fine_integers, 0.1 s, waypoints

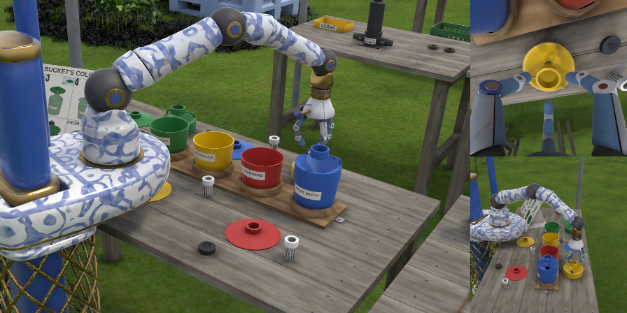R 657 -147 120, 0 -1 -100, 46 89 -1, 63, tips 0 -40 147, 34 20 146, -35 20 146. Base. Camera -604 -1228 875, 59 67 -44, 77 -64 4
65700,-14694,11971,7490,30480,-179,6324,0,-3970,14673,3415,1980,14619,-3450,1960,14649,0,0,0

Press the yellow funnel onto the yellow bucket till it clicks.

65735,-14648,12123,7490,30472,-178,6355,0,-3963,14589,3540,2028,14617,-3483,1968,14654,33,-32,-1
